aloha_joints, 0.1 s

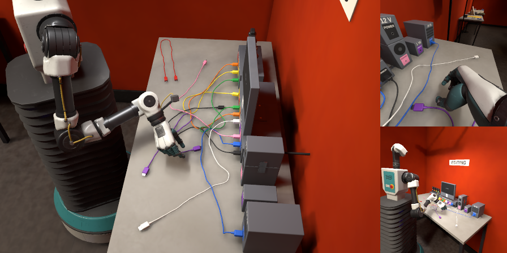R joints -16 17 118 -32 -91 126, 324 -435 58, 52 -20 -83, -36 -93 0, 19, tips 15 23 124, 15 71 126, 7 43 74, -10 40 66, -22 39 60. Torso joints 366. Base. Camera 38 -1219 1089, 26 63 -73, 93 -38 0
[-0.279, 0.301, 2.061, -0.552, -1.590, 2.198, 0.20, 0.015, 0.023, 0.124, 0.015, 0.071, 0.126, 0.007, 0.043, 0.074, -0.010, 0.040, 0.066, -0.022, 0.039, 0.060, 0.366, 0.000, 0.000, 0.000]

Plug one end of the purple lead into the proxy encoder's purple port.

[-0.281, 0.308, 2.061, -0.545, -1.590, 2.204, 0.20, 0.015, 0.023, 0.124, 0.015, 0.071, 0.126, 0.007, 0.043, 0.074, -0.010, 0.040, 0.065, -0.021, 0.039, 0.060, 0.366, 0.003, 0.021, 0.072]
